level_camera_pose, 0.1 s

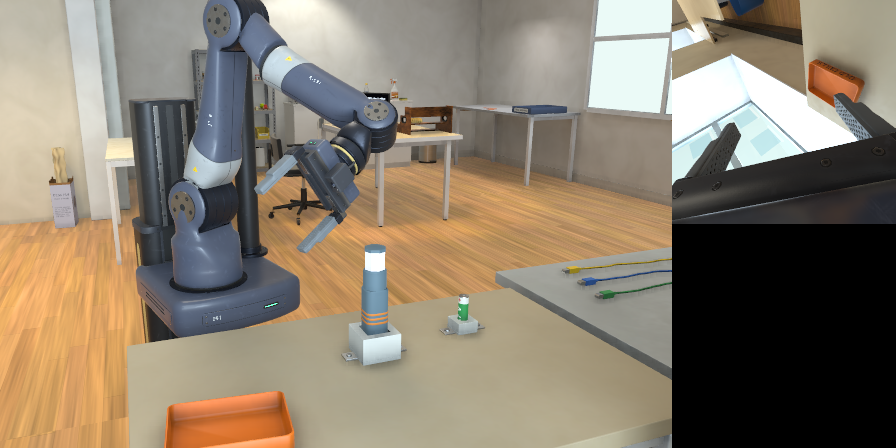R -78 222 867, -64 55 -54, 47 83 28, 110. Camera 480, 0 26 97, 100 1 0
R481556467436555446547583528110

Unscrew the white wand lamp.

R487556469442569456577564500110
